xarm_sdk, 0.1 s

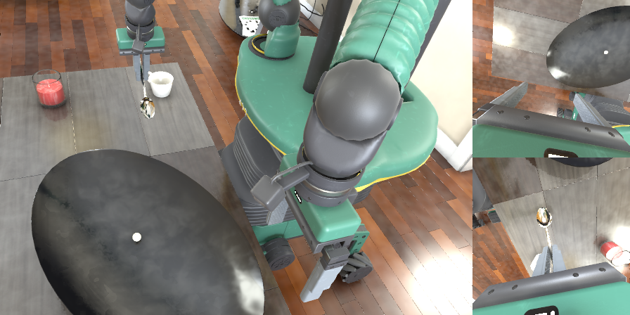R 413 -245 186, 0 -22 -98, 100 2 0, 9. L 304 441 342, 0 0 -100, 0 -100 0, 110. Camera 516 661 797, -30 -64 -71, -94 31 12
right.set_servo_cartesian([413.3, -244.8, 185.8, -180.0, 12.8, 91.0])
right.set_gripper_position(67)
left.set_servo_cartesian([303.9, 440.9, 342.5, -180.0, 0.1, 0.0])
left.set_gripper_position(850)

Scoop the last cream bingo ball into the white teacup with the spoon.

right.set_servo_cartesian([436.9, -196.8, 186.0, -179.9, 11.0, 95.5])
right.set_gripper_position(6)
left.set_servo_cartesian([303.8, 441.0, 342.5, -180.0, 0.1, 0.0])
